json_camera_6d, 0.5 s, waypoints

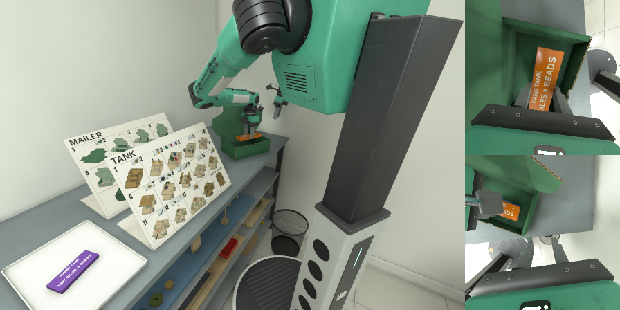R 256 -227 1243, -16 84 51, 46 -40 80, 37. L 92 -113 1225, -3 89 45, 55 39 -74, 44. Base. Camera 547, 3 -89 -45
{"right": {"position": [0.256, -0.227, 1.243], "rotation": [-0.876, -0.358, 0.322, 0.456, -0.399, 0.796], "gripper": 0.037}, "left": {"position": [0.092, -0.113, 1.225], "rotation": [0.835, -0.220, 0.504, 0.549, 0.389, -0.740], "gripper": 0.044}, "base": [0.000, 0.000, 0.000]}

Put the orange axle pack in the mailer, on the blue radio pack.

{"right": {"position": [0.256, -0.227, 1.244], "rotation": [-0.876, -0.358, 0.322, 0.456, -0.400, 0.795], "gripper": 0.037}, "left": {"position": [0.090, -0.061, 1.250], "rotation": [0.835, -0.220, 0.504, 0.549, 0.389, -0.740], "gripper": 0.041}, "base": [0.000, 0.000, 0.000]}
